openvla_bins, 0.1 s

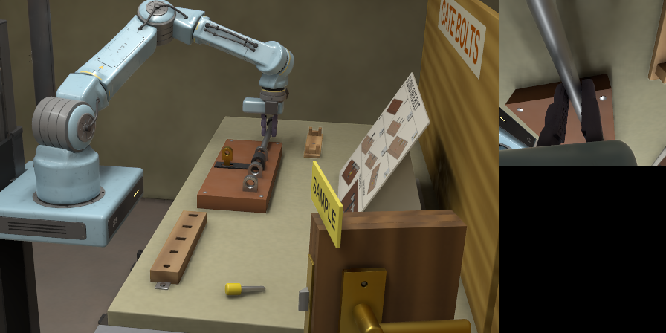R 59 -93 1890, -2 94 35, 99 7 -11, 15. Camera 610, 2 -94 -34

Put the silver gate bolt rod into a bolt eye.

127 129 127 128 128 128 0
